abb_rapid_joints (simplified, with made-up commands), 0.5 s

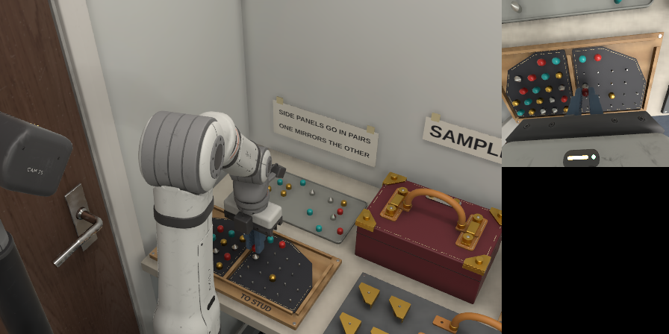R joints -15 7 131 0 42 17, 411 92 861, 0 0 -100, -5 -100 0, 12. Torso joints 373. Camera -344 -394 1849, 64 41 -65, 50 -86 -5
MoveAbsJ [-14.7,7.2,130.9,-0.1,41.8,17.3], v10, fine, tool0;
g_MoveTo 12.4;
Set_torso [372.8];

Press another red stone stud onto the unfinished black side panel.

MoveAbsJ [-16.0,4.2,135.6,0.1,40.4,18.5], v80, fine, tool0;
g_MoveTo 0.0;
